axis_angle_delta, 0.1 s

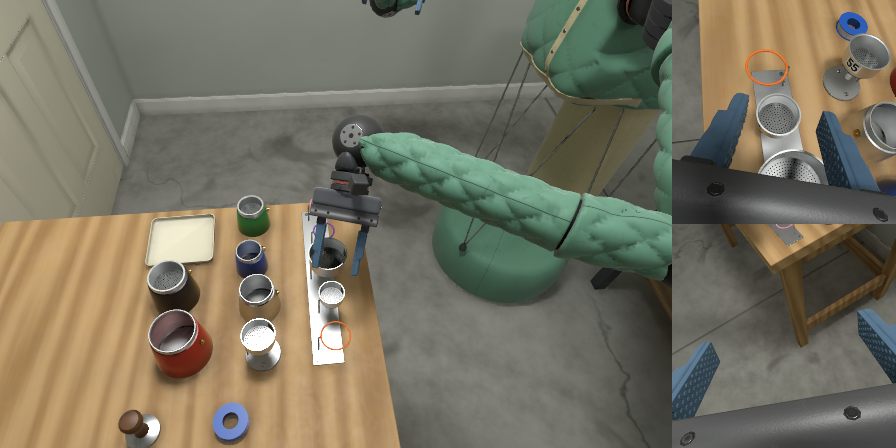R 592 -5 278, 37 69 -61, 89 -45 3, 110. L 815 555 126, 30 72 -63, 92 -38 0, 55. Camera 903 950 757, -13 -60 -79, -98 18 3

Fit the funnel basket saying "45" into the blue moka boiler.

right position: 0.0 0.0 0.0; rotation: 0.74 -0.66 -0.10 0.1
left position: 0.5 1.1 -1.4
